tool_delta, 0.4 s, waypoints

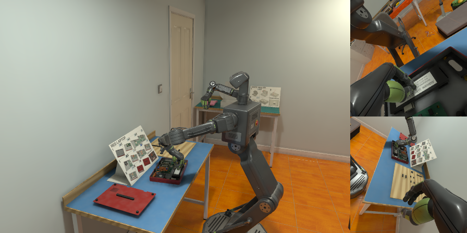R 287 561 2151, 0 100 0, -68 0 -73, 14, tips 15 32 124, 24 62 126, 7 62 125, -10 40 66, -21 39 60. L 18 837 1539, 1 100 1, -97 1 22, 0, tips 16 -48 122, 25 -49 125, 5 -47 124, -10 -41 58, -22 -41 52. Base. Camera 877, 0 29 96, 100 0 0

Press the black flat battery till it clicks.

R501500500500500500501t500501500i500499500m500500501r500500499l500500499 L502501516499500501500t500496497i499503499m499501500r500499497l500499497
